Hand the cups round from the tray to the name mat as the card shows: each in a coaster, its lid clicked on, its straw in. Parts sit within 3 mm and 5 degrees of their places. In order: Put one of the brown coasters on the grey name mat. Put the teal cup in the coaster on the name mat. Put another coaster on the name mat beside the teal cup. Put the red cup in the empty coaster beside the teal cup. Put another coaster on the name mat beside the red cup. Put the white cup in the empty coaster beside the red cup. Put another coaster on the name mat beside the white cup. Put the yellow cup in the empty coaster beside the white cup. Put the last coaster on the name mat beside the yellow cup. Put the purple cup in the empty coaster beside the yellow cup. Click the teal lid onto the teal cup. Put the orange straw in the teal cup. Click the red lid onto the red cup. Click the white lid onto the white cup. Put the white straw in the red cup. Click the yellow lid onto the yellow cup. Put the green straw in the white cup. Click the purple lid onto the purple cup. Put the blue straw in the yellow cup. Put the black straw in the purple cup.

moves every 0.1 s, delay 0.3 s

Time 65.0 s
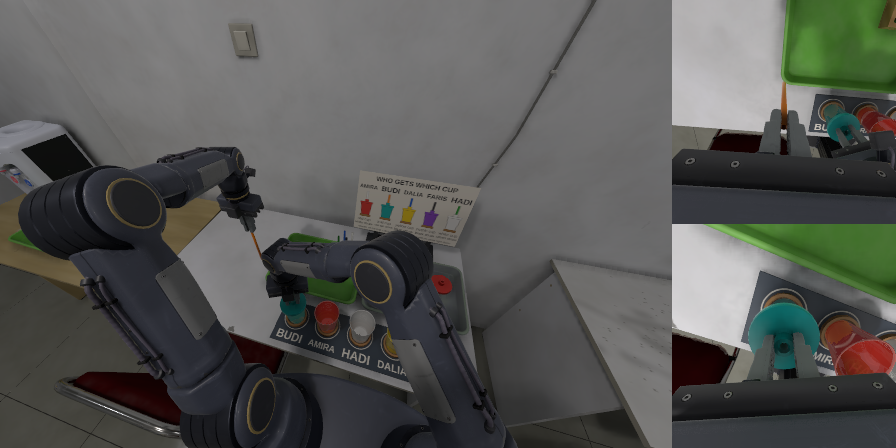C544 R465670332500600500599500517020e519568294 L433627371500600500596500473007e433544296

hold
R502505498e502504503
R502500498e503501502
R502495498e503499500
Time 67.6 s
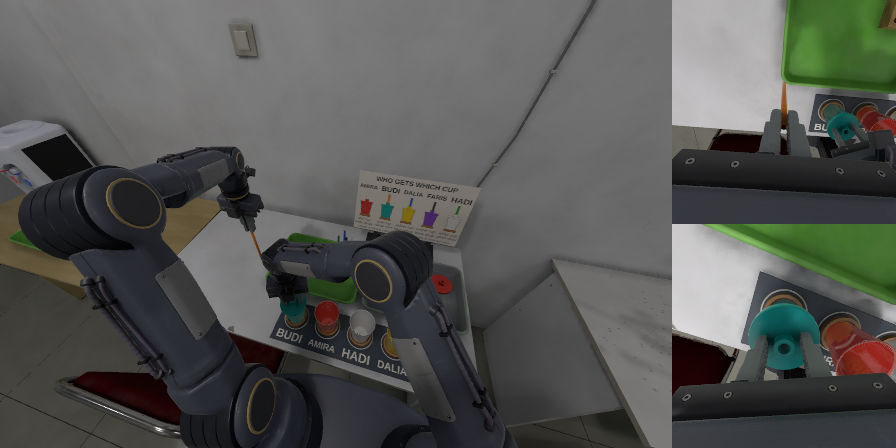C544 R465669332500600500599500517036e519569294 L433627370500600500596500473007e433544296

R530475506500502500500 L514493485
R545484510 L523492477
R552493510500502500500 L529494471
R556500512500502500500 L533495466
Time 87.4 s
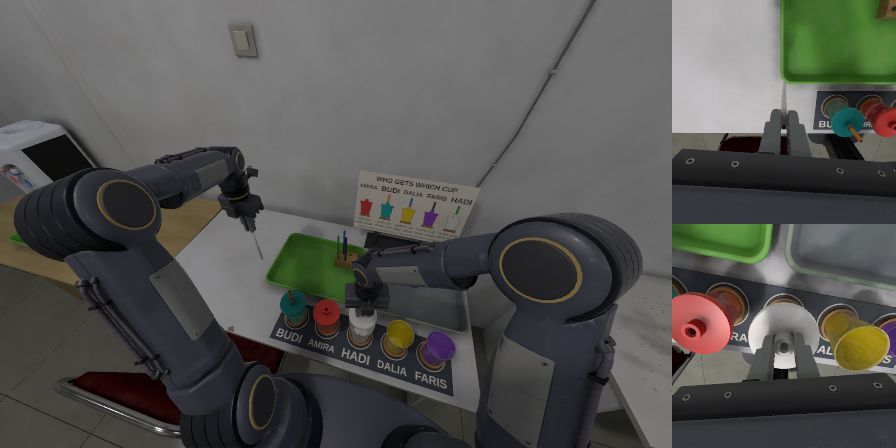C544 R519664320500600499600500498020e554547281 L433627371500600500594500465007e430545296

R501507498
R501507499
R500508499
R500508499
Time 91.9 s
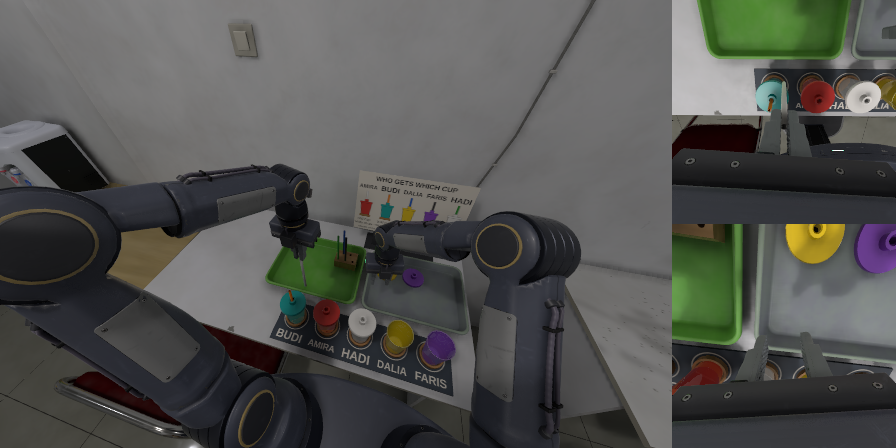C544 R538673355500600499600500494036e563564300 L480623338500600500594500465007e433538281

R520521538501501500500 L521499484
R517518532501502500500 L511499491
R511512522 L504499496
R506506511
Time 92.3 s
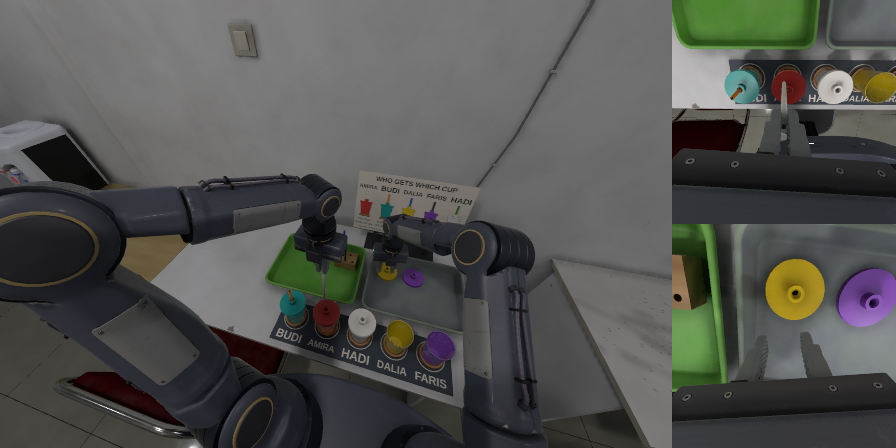C544 R547682373500600499600500491036e564580310 L492623329500600500594500465007e435538282

hold
hold
hold
hold
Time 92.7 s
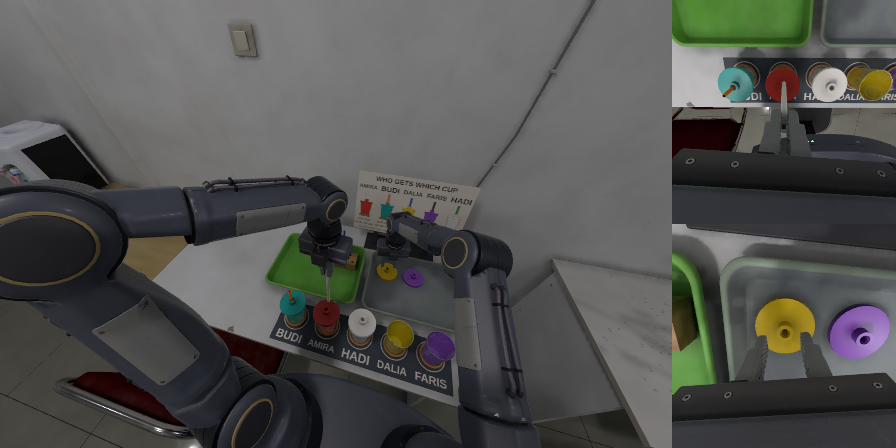C544 R550686379500600500600500490036e564587313 L493623329500600500594500465007e436538282

hold
R499499499
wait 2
R500499499
hold
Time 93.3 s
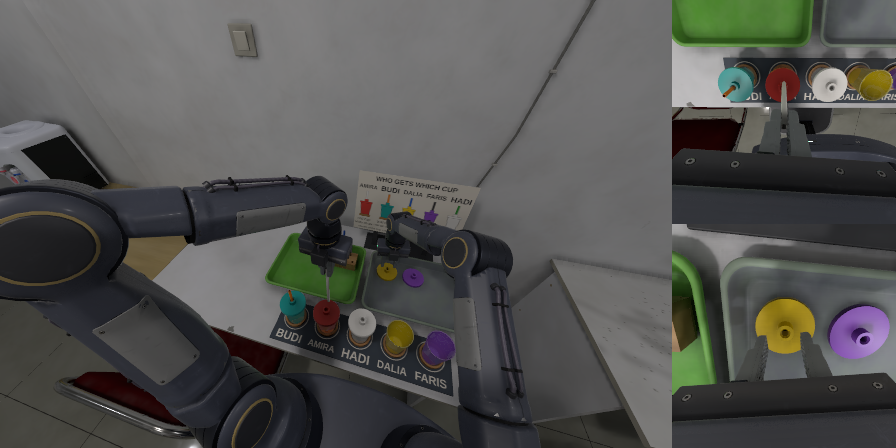C544 R550686379500600500600500490036e564587313 L493623329500600500594500465007e436538282

L500500498
R501502499 L497504492
R501504499 L494509487
R501506499 L495511488
R501506499 L498511493
R501506499 L500512497
R501506499 L500515499
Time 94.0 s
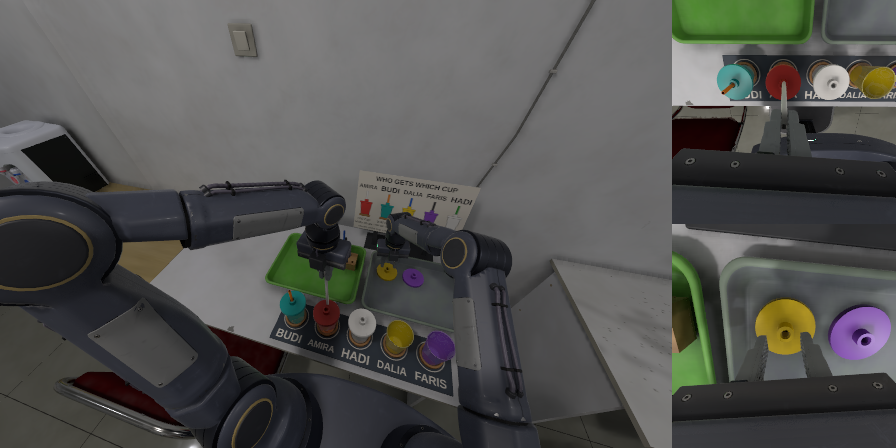C544 R550687379500600500600500490036e564588313 L492626326500600500594500465007e434538280

R501506499 L500520499
R500506499 L500526499
R500505499 L500535499
R500505499 L500541499
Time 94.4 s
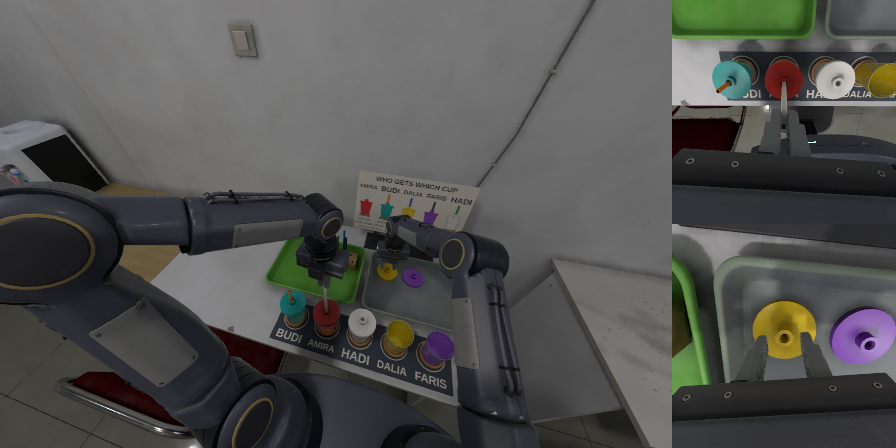C544 R551690379500600500600500490036e564589314 L491632325500600500594500465007e436538283

R500505499 L500540498
R500504499 L500536498
R500502499 L500527499
R500502500 L500516499
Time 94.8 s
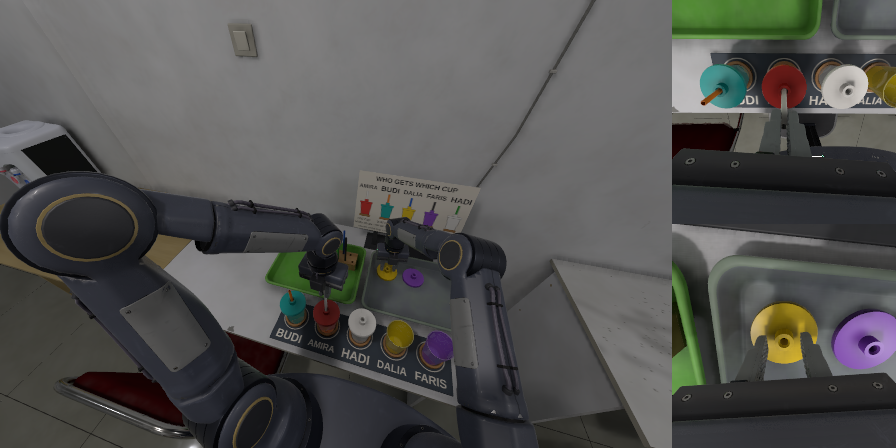C544 R550692379500600500600500490036e564591314 L491647325500600499594500465007e441540292

R500502499 L500507499
L501503499
hold
R500500499 L500500499
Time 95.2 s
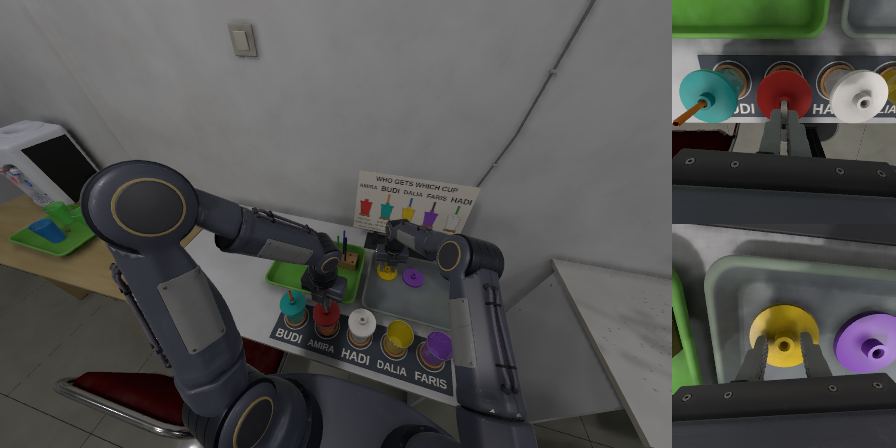C544 R550694379500600500600500490036e564592315 L491657325500600500594500465007e444542297

hold
R500500499500500500477 L500500499500500500512
hold
hold
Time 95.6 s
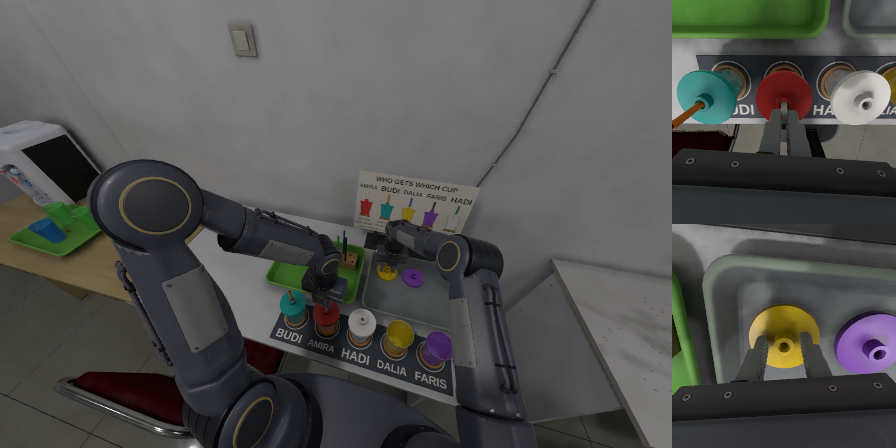C544 R550694379500600500600500490036e564592315 L491658325500600500594500465007e445542298

hold
hold
hold
R500493499500500500491 L500493499
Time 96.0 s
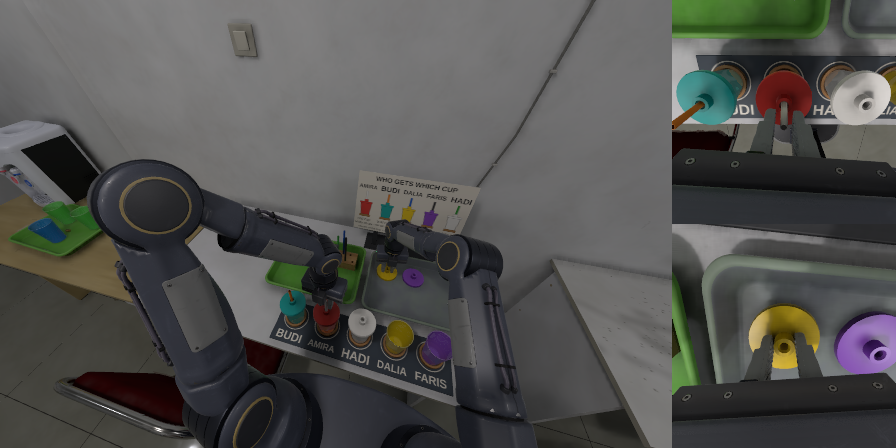C544 R550695379500600500600500490021e564592315 L491658325500600500594500465019e445542298

R500483499 L500481499
R500473497 L501471501
R500467493 L501467504
R499466483 L503472515
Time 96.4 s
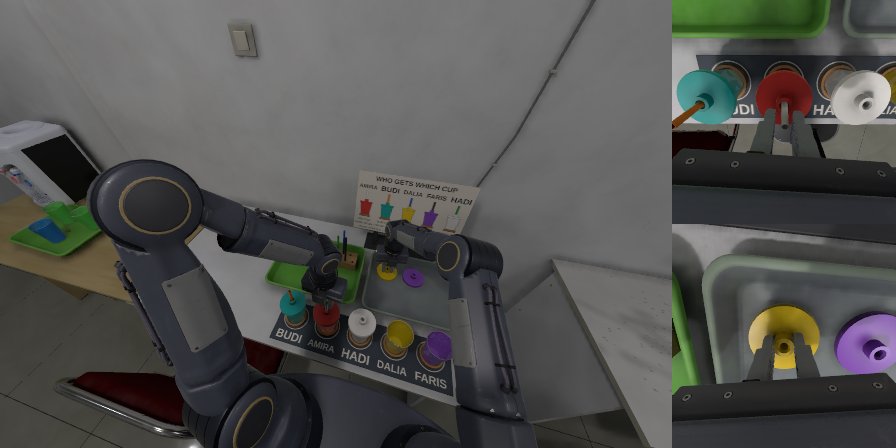C544 R550693379500600500600500490020e564590314 L491656324500600499594500465019e443541295

R498468470 L505481532
R497473459e510459475 L507491547
R497476453 L508498554
R497479450 L509503555e515517538
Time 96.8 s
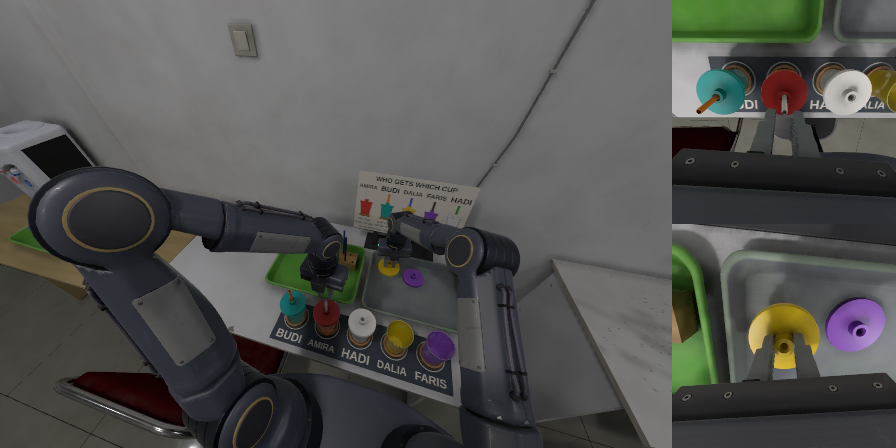C544 R550680374500600500600500490020e566577308 L492644329500600500594500465019e441540293

R496480449 L509505556e515521538
R496483450 L508506554e516522536
R496484449 L508507555e517524536
R497485449 L508508555
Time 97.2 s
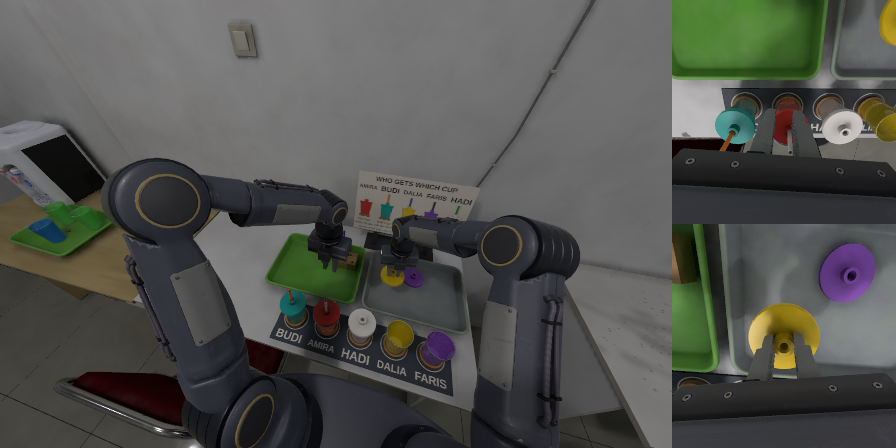C544 R549671355500600500600500490020e569561295 L495644352500600499594500465019e447547307

R496487449 L508509552
R496490449 L507509546
R496493450 L506507534
R497497458 L504503521
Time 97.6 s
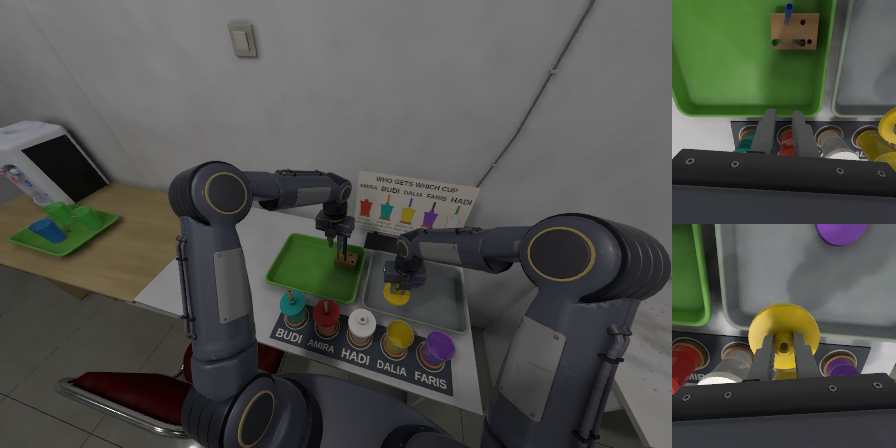C544 R547664331500600500600500490020e570549281 L499647378500600499594500465019e454558322

R498502469
R499505482 L500500502
hold
hold
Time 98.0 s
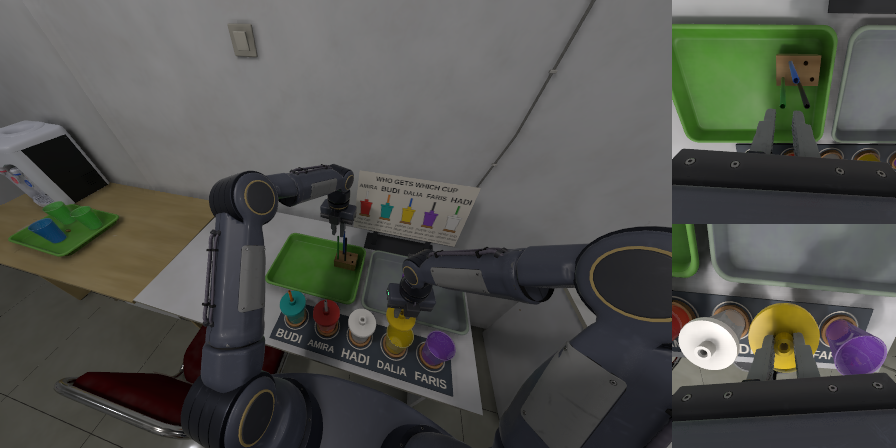C544 R546662316500600500600500490020e571543271 L501649388500600499594500465019e458565328

hold
hold
R499503494
R498507489
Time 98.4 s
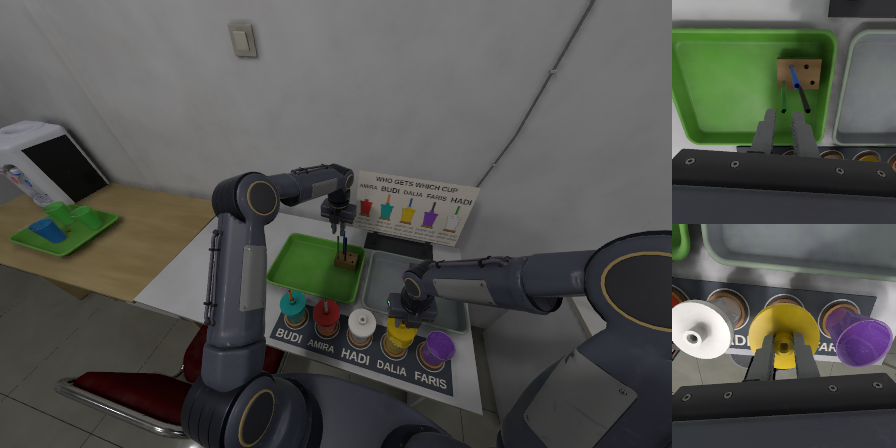C544 R546664313500600500600500490020e571543271 L501650388500600499594500465019e458565328

R498508490
R499507495
R500507498 L500499499
R500507499
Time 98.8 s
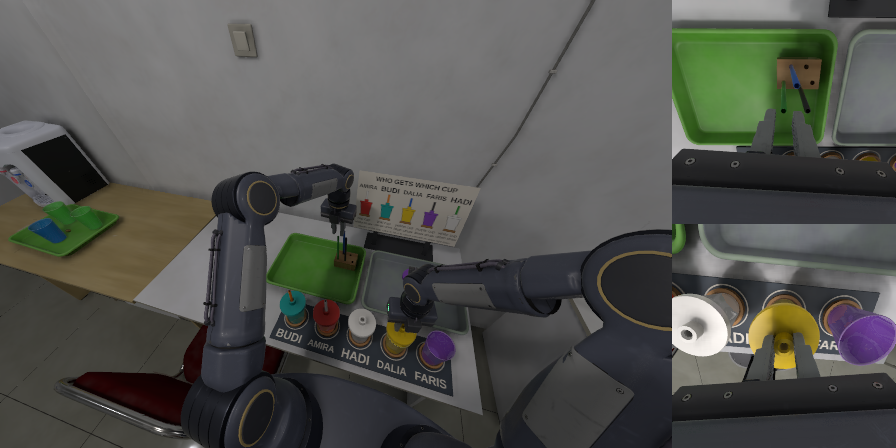C544 R545666310500600500600500490020e570543272 L501650388500600500594500465019e458565328

R500507499
R500508499
R500508499
R500510499
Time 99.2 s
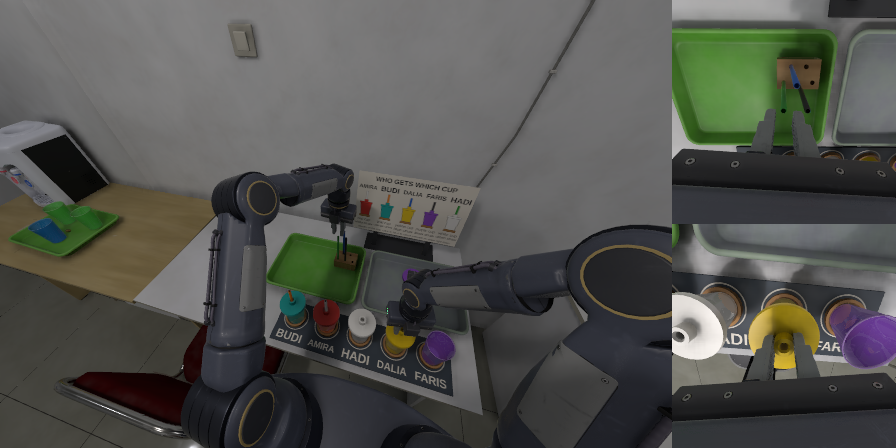C544 R545669310500600499600500490020e569544274 L501650388500600500594500465019e458565328

R500510499
R500508498
R500503498
R500499498
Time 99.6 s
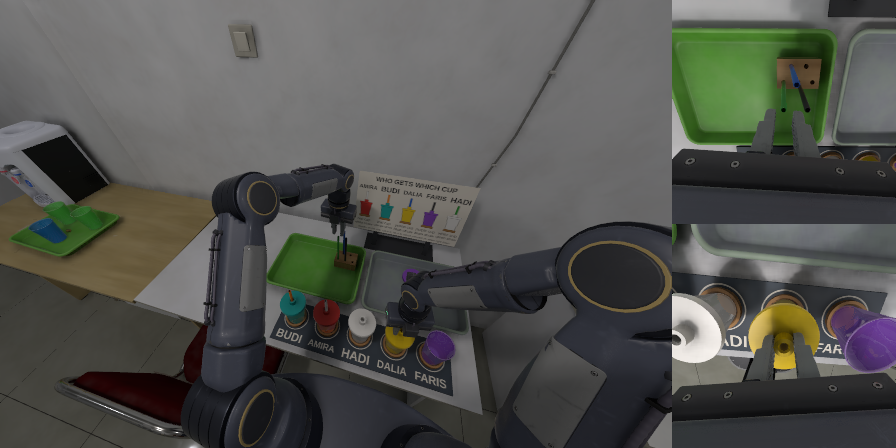C544 R545670310500600500600500490020e568545276 L501650389500600500594500465019e459565328

R500494498
R500490499 L500498498
R500489501
R500492503
